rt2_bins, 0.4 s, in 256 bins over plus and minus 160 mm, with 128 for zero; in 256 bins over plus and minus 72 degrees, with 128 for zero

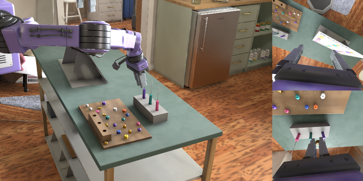R 607 -320 139, 30 -2 -95, 9 100 0, 14. L 562 43 402, 0 0 -100, 0 100 0, 94. Base. Camera -214 -1242 721, 58 68 -45, 77 -64 4

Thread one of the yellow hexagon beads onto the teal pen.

0 140 109 150 128 128 120 228 128 128 128 128 128 128 0 128 128 128
